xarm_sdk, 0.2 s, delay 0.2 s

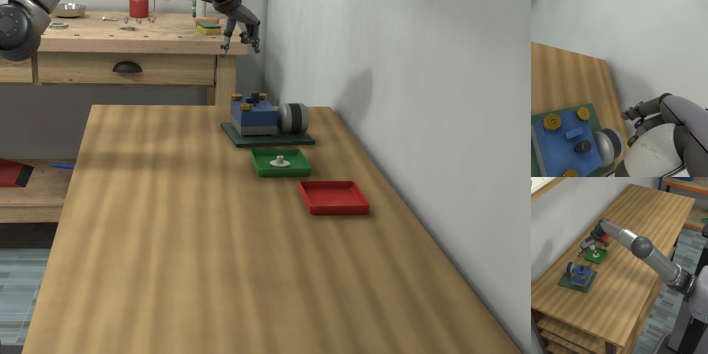R 138 -643 203, 0 0 -100, 66 -75 0, 61, tips 13 -11 103, 13 89 104, 5 37 62, -9 34 55. Base. Camera -1630 -663 549, 94 -3 -34, -1 -100 4
arm.set_servo_cartesian([137.8, -643.4, 202.6, -179.9, 0.1, 41.5])
arm.set_gripper_position(640)
arm.move_thumb(12.7, -10.6, 103.2)
arm.move_index(13.0, 88.8, 103.9)
arm.move_middle(4.8, 36.5, 62.2)
arm.move_ring(-8.5, 34.2, 55.4)
base.move(0.0, 0.0, 0.0)

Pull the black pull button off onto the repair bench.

arm.set_servo_cartesian([137.9, -645.3, 201.3, -179.9, 0.0, 41.5])
arm.set_gripper_position(638)
arm.move_thumb(12.5, -10.3, 103.3)
arm.move_index(13.6, 89.0, 104.3)
arm.move_middle(4.8, 36.5, 62.1)
arm.move_ring(-8.6, 33.6, 56.1)
base.move(3.1, -37.5, 0.6)
